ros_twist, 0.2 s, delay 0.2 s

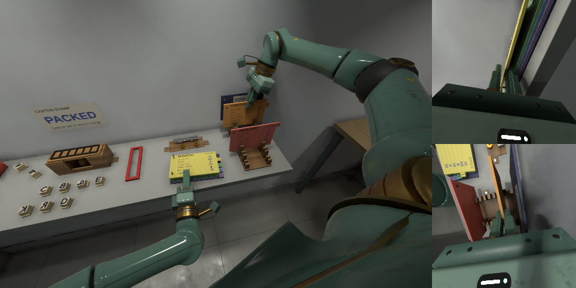R 524 -452 170, 10 28 -96, 94 -35 0, 5. L 451 -133 36, 90 -43 0, 0 -1 -100, 13. Base. Head -33 46. Camera 134 -45 513, 58 -38 -72, -55 -83 0

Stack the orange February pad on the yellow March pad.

right_twist: {linear: {x: -0.002, y: 0.002, z: 0.034}, angular: {x: 0.00, y: 0.00, z: 0.00}}
right_gripper: {position: 0.000}
left_twist: {linear: {x: -0.034, y: -0.001, z: 0.006}, angular: {x: 0.00, y: 0.00, z: 0.00}}
left_gripper: {position: 0.012}
cmd_vel: {linear: {x: 0.000, y: 0.000}, angular: {z: 0.00}}
head: {pan: 0.00, tilt: 0.00}
